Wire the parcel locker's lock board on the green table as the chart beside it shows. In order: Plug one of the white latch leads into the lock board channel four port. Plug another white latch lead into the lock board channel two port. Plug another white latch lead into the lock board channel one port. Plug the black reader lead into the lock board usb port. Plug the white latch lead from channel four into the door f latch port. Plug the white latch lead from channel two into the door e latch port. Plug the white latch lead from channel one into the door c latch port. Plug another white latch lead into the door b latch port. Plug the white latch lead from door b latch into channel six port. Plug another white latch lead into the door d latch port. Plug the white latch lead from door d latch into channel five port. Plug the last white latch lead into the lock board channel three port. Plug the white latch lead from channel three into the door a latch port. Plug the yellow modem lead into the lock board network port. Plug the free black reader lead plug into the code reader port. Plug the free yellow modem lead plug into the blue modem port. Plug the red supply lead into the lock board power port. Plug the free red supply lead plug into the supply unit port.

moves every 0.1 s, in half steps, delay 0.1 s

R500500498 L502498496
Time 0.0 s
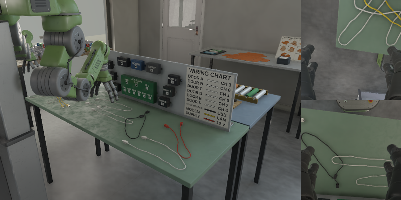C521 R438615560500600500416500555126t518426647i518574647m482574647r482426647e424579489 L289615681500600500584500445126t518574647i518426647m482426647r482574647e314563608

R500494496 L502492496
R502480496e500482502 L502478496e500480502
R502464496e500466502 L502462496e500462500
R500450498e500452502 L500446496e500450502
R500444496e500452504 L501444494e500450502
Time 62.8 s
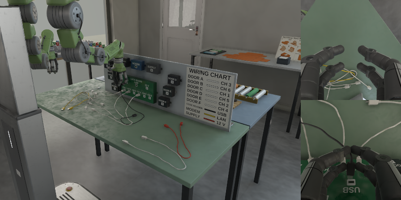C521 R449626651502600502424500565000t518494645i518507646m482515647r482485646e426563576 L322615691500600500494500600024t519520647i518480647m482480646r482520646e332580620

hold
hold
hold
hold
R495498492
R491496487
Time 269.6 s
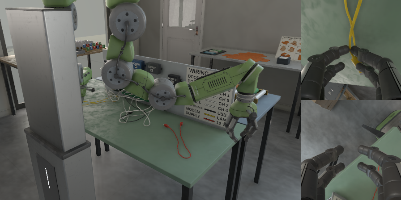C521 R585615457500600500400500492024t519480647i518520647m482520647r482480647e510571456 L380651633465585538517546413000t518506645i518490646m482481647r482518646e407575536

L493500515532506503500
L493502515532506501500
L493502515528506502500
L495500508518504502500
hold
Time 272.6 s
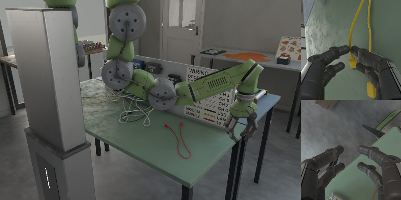C521 R585615457500600500400500492024t519480647i518520647m482520647r482480647e510571456 L378651638520563575528569434000t518506645i518490646m482481647r482518646e402582531

L492502505490512473500
L494504505489514471500
L496504504489514471500
L496502504490514473500
L496504502490512473500
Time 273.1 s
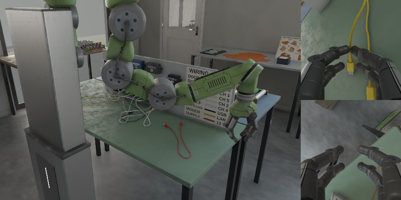C521 R585615457500600500400500492024t519480647i518520647m482520647r482480647e510571456 L377652639542562566535556425000t518506645i518490646m482481647r482518646e393580540

L496502502492512475500
L496500500494508482500
hold
hold
hold
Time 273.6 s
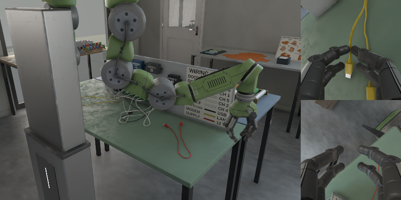C521 R585615457500600500400500492024t519480647i518520647m482520647r482480647e510571456 L377652640555558560538547420000t518506645i518490646m482481647r482518646e384577550

hold
hold
L500498500
hold
L500498498
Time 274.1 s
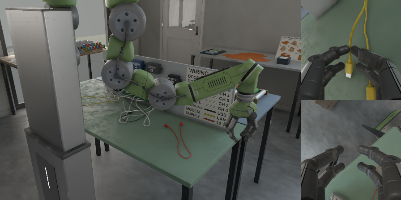C521 R585615457500600500400500492024t519480647i518520647m482520647r482480647e510571456 L377652640555559560537547420000t518506645i518490646m482481647r482518646e384577550

hold
hold
hold
Lm500503500r500497501
Lm500518493r500482493
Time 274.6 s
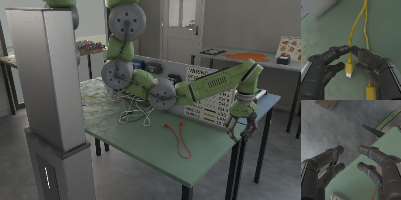C521 R585615457500600500400500492024t519480647i518520647m482520647r482480647e510571456 L377652640555559560537547420000t518506645i518490646m482481647r482518646e384577550

Lm500518493
L500498498m500518492r500482492
Lm500518492r500482492
hold
Lr500482491
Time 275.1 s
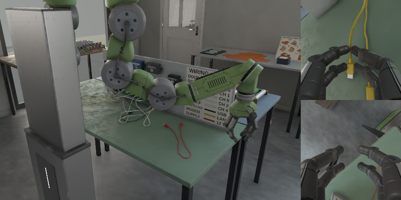C521 R585615457500600500400500492024t519480647i518520647m482520647r482480647e510571456 L377652640555559560537547420000t518506645i518490646m482487644r482512645e384577550

hold
hold
L500490498498500500500t500491496i500517492m500513495r500485494
L500478498498500502500t500479488i500533479m500530484r500469482
L502460498496502504500t500470479i500545465m500542471r500457469
L506446497495504507500
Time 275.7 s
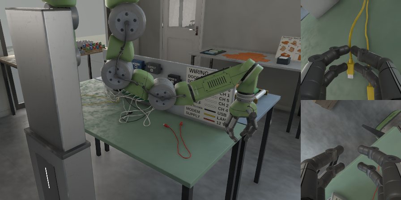C521 R585615457500600500400500492024t519480647i518520647m482520647r482480647e510571456 L378648639554560558536546419000t518506645i518491646m482488644r482512645e386576548

L518432498493510509500
L536428495491520511500
L555432491489536515500
L573442487489550517500
L583456485490568521500
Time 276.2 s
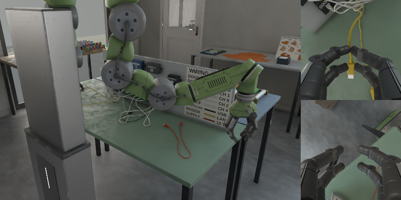C521 R585615457500600500400500492024t519480647i518520647m482520647r482480647e510571456 L388632637557571541511542410000t518505645i518491646m482489644r482512645e391570548

L589468484492582523500
L591476484494592525500
L593480482496596526500
L593482482502598528500
L593482480506600526500
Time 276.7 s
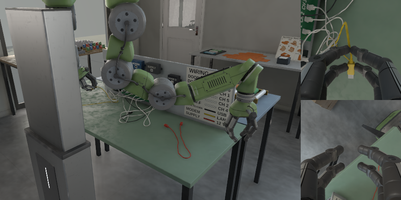C521 R585615457500600500400500492024t519480647i518520647m482520647r482480647e510571456 L409627633554584497443534425000t518505645i518492646m482489644r482512645e395563559

L591482480510600525500
L591480480514600523500
L591480482518598519500
L589482482520594516500
L587484484523588512500
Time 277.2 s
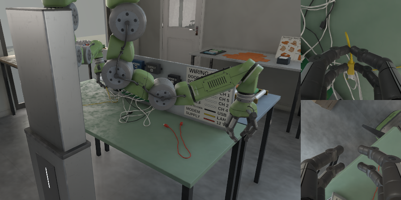C521 R585615457500600500400500492024t519480647i518520647m482520647r482480647e510571456 L434622627516596475402519510000t518505645i518492646m482489644r482512645e414560566

L587486484525578510500
L589488490525564506500
L590494496522550502500
L583508511520532500500
L572520524518518498500
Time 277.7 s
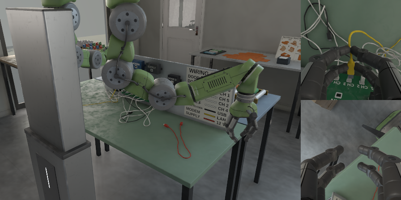C521 R585615456500600500400500492024t519480647i518520647m482520647r482480647e510571456 L456621626501600491421506561000t518505645i518492646m482489644r482512645e425564561

L555526533516510499500
L539524537514504499500
Re502498500 L523516530e516510517
L514506519506500497500e509504513
L505500510e505500506
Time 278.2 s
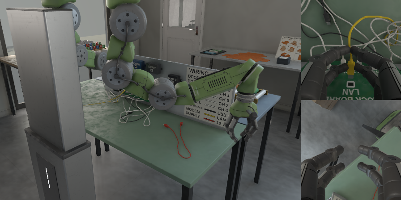C521 R585615457500600500400500492024t519480647i518520647m482520647r482480647e510571456 L467626634501600500425500566000t518505645i518492646m482489644r482512645e431567565

Le502498502
hold
hold
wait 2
L498500500
L496500500
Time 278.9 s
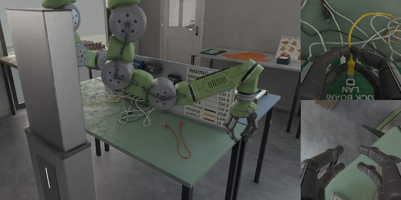C521 R585615457500600500400500492024t519480647i518520647m482520647r482480647e510571456 L467626635502600501425500566000t518505645i518492646m482489644r482512645e431566565

hold
hold
hold
L504502504495500494500e501480514
L509504511491500489500e502474526
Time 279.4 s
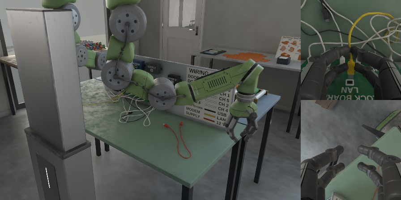C521 R585615457500600500400500492024t519480647i518520647m482520647r482480647e510571456 L467626635503600500425502566000t518505645i518492646m482489644r482512645e431565566

Re500496500 L509502513493500491500e502482526
L507502507
L505496506500500498500
L504496504
L502496504
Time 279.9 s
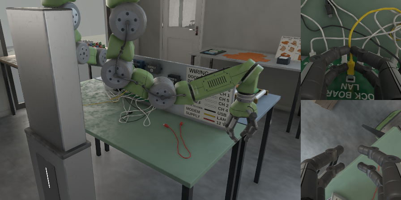C521 R585615457500600500400500492024t519480647i518520647m482520647r482480647e510570456 L469627638507600497425508565000t518505645i518492646m482489644r482512645e432562570

L502494504
hold
L500496502
hold
hold
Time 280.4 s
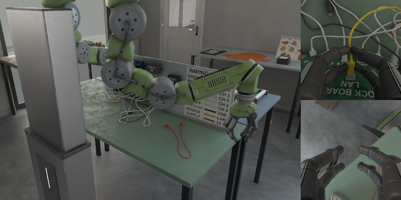C521 R585615457500600500400500492024t519480647i518520647m482520647r482480647e510570456 L470626638507600497425508565000t518505645i518492646m482489644r482512645e432562571

L502496502502500498500
L504494504
L505494506504500498500
L505494508
L505496508504500498500
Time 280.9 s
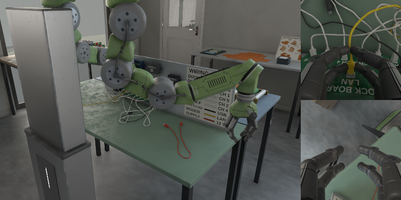C521 R585615457500600500400500492024t519480647i518520647m482520647r482480647e510570456 L471626639508600498425507566000t518505645i518492646m482489644r482512645e432562571

L507496507504500496500
L507496507
L509496509504498496500
L509496509
L509496509
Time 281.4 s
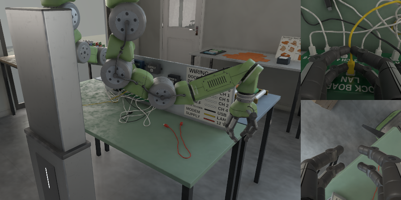C521 R585615457500600500400500492024t519480647i518520647m482520647r482480647e510570456 L472626640509600499425507565000t518505645i518492646m482489644r482512645e432562571

L509496511504500496500
L511496513
hold
L511496513
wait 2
L505496506
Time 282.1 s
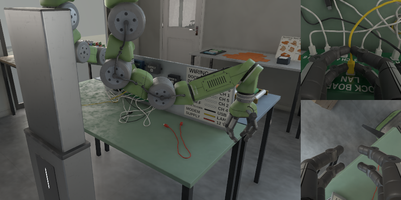C521 R585615456500600501400500492024t519480647i518520647m482520647r482480647e510570456 L472626640510599500425508566000t518505645i518492646m482489644r482512645e433562572

L500498500
L498498496
L497498494
hold
L498498496
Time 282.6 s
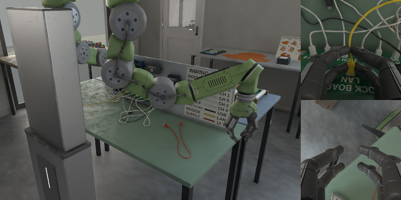C521 R585615457500600500400500492024t519480647i518520647m482520647r482480647e510570456 L471626640511599501425508566000t518505645i518492646m482489644r482513645e431563569

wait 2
Li500542466m500539473
Lt500481488i500532478m500530483r500467480
L500496498t500500497i500508494m500508496r500489494
Lt500515501i500489500m500491502r500507500
L498494498t500517502i500485501m500488503r500510501
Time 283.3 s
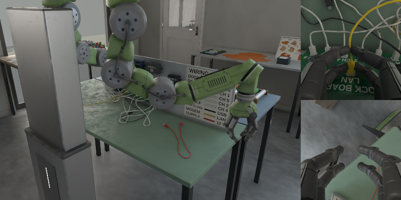C521 R585615457500600500400500492024t519480647i518520647m482520647r482480647e510570456 L471626640511599501425508565000t518506644i518492645m482489644r482513646e431563569

L498494498t500517503i500482502m500487503r500510501
L495490494t500507502i500490502m500493502
L491484491500500502500t500501500i500497500m500498500r500502500
L484472481500500504500t500498500i500501500m500501500r500499500
L475460472501500506500
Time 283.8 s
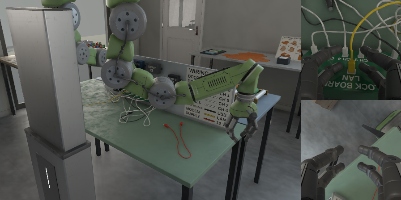C521 R585615457500600500400500492024t519480647i518520647m482520647r482480647e510570456 L470623639510599501425507566031t519523647i518476646m482477647r482523646e430563568

L464452457499500508500
L457452442499498508500
L461474421499492508500
L473504404497486508500
L495538400497482508500
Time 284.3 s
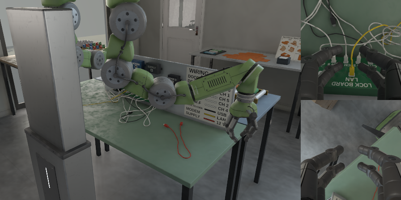C521 R585615457500600500400500492024t519480647i518520647m482520647r482480647e510570456 L463614627505600502423503564028t519522647i518478646m482478647r482522646e426564557

L514560406497480506500
L521572418496478504500
L520570434498480502500
L514566453498488500500
L507554469500494498500
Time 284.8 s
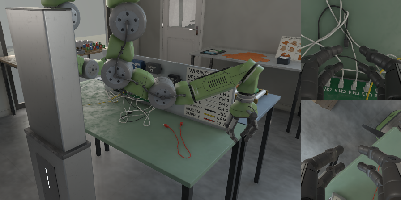C521 R585615457500600500400500492024t519480647i518520647m482520647r482480647e510570456 L465630604499600501413499548028t519522647i518478646m482478647r482522646e422572539

L501542484
L499528494
L498512500500500500500
L498504500
hold
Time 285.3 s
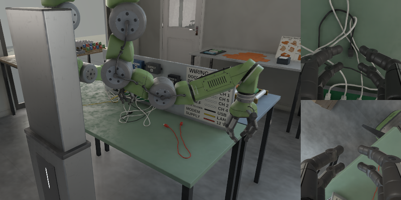C521 R585615457500600500400500492024t519480647i518520647m482520647r482480647e510570456 L466638601500600500412500547028t519522647i518478646m482478647r482522646e421575538

hold
L498502498t500497500i500502500m500503500r500498500
L498508498t500497499i500504499m500506498r500496499
L498516500t500489496i500515495m500517494r500485495
L498522500t500499500i500501500m500501500r500499500
L498530500500498500500t500494499i500508498m500509498r500492498
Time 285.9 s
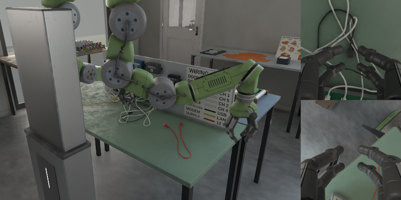C521 R585615457500600500400500492024t519480647i518520647m482520647r482480647e510570456 L466640601500600500412500547020t519518645i518482645m482484645r482517645e421575538

L498534500500498502500t500505502i500494503m500492503r500506503
L500538500498498502500
L500540498498500504500i500495502m500493502
L498540498498500504500
L498538500500500504500
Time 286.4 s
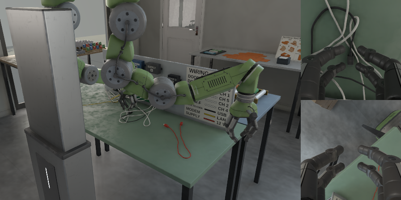C521 R585615457500600500400500492024t519480647i518520647m482520647r482480647e510570456 L466649601498600499411498546021t519519646i518482646m482482646r482518646e422577540

L498532500500500504500
L498524500
L498518498500500502500
L500512498
hold
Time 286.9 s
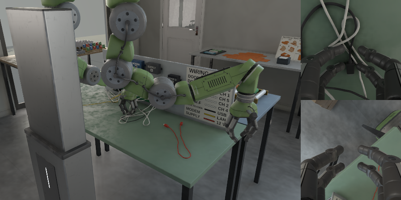C521 R585615457500600500400500492024t519480647i518520647m482520647r482480647e510570456 L466657601494600499411495546022t519519646i518481646m482481647r482519647e424579542

L498502498
hold
hold
Lr500498500
Lr500482492
Lm500515496
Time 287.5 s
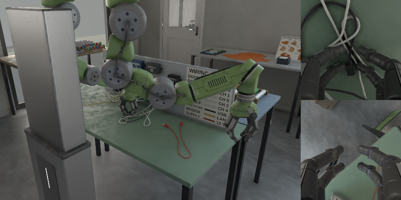C521 R585615457500600500400500492024t519480647i518520647m482520647r482480647e510570456 L466658601494600499411495546022t519519646i518481646m482482646r482516646e424579541

Lm500518493r500482492
Lr500483491
hold
hold
hold
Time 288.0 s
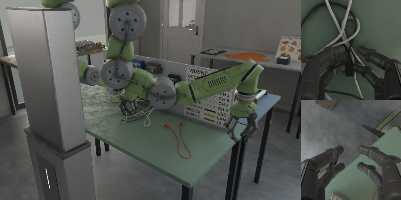C521 R585615457500600500400500492024t519480647i518520647m482520647r482480647e510570456 L466658601494600499411495546022t519519646i518481646m482483646r482511644e424579541

hold
L496496500502500498500
L494488501504500496500
L492480503505500493500
L492474503505500492500
L492476501505500492500
L494482501505500493500
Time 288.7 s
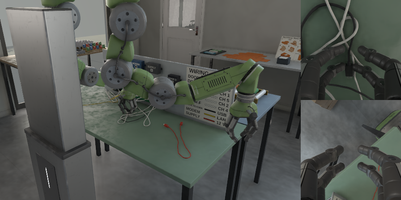C521 R585615457500600500400500492024t519480647i518520647m482520647r482480647e510570456 L465654602499600502411498546022t519519646i518481646m482483646r482511643e421579538

L496490500
hold
hold
hold
L500500500490500503500
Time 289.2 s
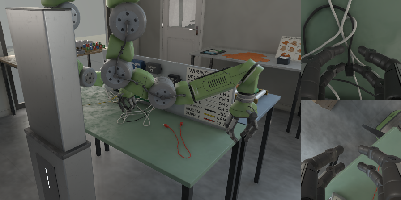C521 R585615457500600500400500492024t519480647i518520647m482520647r482480647e510570456 L465652602501600504411499546022t519519646i518481646m482483646r482511643e420579537

L502500500479500510500
L504500504467500515500
L507504505460500520500
L509504507462500519500
L508504505467500517500
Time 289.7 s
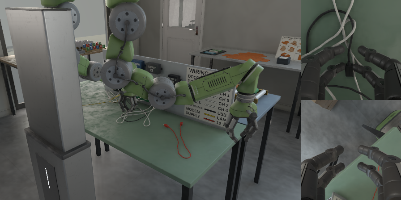C521 R585615457500600500400500492024t519480647i518520647m482520647r482480647e510570456 L466653602490597480411500546022t519519646i518481646m482483646r482511643e432572555

L504506500481500510500
L502506496
L499506494
L500502496
hold
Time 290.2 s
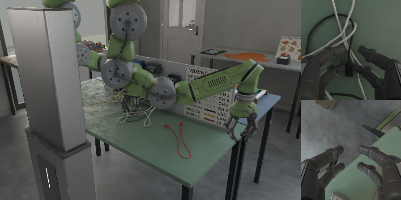C521 R585615457500600500400500492024t519480647i518520647m482520647r482480647e510570456 L467655601484594469411500546022t519519646i518481646m482483646r482510643e436569561

hold
hold
L498500500
Lt500491500i500509500
Lt500483497i500513498
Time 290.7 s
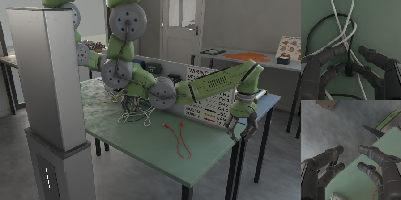C521 R585615457500600500400500492024t519480647i518520647m482520647r482480647e510570456 L468655601484594469411500546022t519519646i518481646m482483646r482510643e436569561

Li500513498
Lt500491498
hold
hold
hold
hold
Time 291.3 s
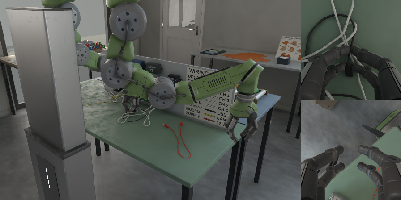C521 R585615457500600500400500492024t519480647i518520647m482520647r482480647e510570456 L467655601484594469411500546000t519505645i518492646m482483646r482510643e436569561

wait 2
L496490498502500498500t500499502i500503501m500499501r500507504
L492476499506500495500e482510478
L486456497513500493500t500498501i500504500e468516457
L480440498517500490500t500495500i500507499
L470420505521502488500i500508499
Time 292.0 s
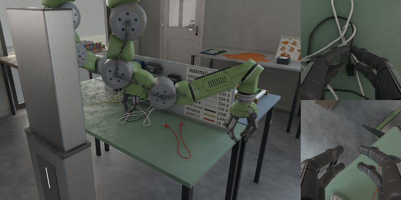C521 R585615457500600500400500492024t519480647i518520647m482520647r482480647e510570456 L466650602486595473411500546000t519505647i518492648m482482647r482516647e433571556

L463410513523504488500r500501500
L458408528523506488500t500497497i500508496m500506498r500494498
L454412542521508488500t500496497i500509495m500508498r500492498
L451418557517512490500
L450424565513514493500
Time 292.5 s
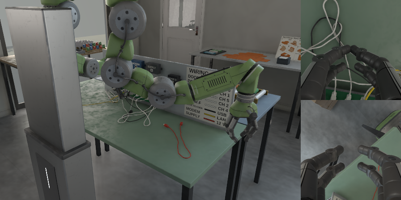C521 R585615456500600500400500492024t519480647i518520647m482520647r482480647e510570456 L458629607497600493413501550000t519505647i518493648m482486646r482513646e422570544

L448430571508514495500t500496498i500507497
L446434575502512500500
L447434579500512500500t500497498
L449434579502512500500
L451434579502512500500
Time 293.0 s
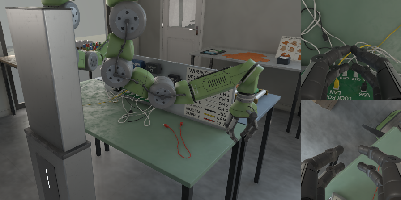C521 R585615457500600500400500492024t519480647i518520647m482520647r482480647e510570456 L444609628501600499420501560000t519506647i518493648m482490645r482509645e420561558

L455434578502510500500i500506497
L465438583502506500500
L481448584502504500500t500497498
L509468576
L531486559504500500500
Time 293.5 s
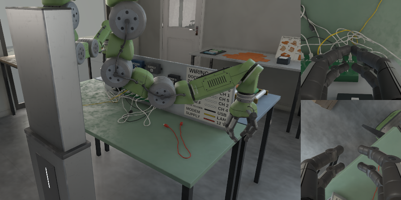C521 R585615457500600500400500492024t519480647i518520647m482520647r482480647e510570456 L436594649501600500424501566000t519506647i518494647m482490645r482509645e420548578

L534498539i500505497
L526498524
Lt500497498
L504498500
Li500505498
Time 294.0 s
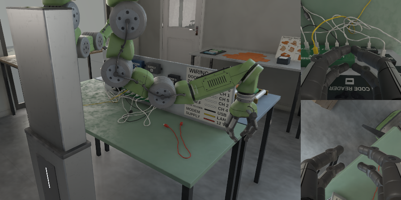C521 R585615457500600500400500492024t519480647i518520647m482520647r482480647e510570456 L442594658501600501424500565000t519506646i518493647m482490645r482509645e423544583

hold
Lt500501501i500499501m500501502r500499502
hold
L500500498t500501500m500502501r500498501
L502500496m500505500r500496500e502506500
